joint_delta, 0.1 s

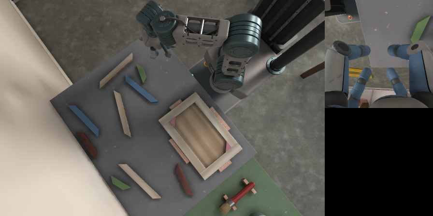R joints -24 73 2 105 33 73 -28, 352 -218 1013, -15 -7 -99, 61 -79 -4, 53, tips 0 -36 158, 36 0 158, 0 36 158, -36 0 158. Torso joints 543. Base. Camera 609 138 1878, -11 -14 -98, -79 61 0

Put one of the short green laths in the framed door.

R513585509497222540725499t500500500i501500500m500500500r500500500 B500500500
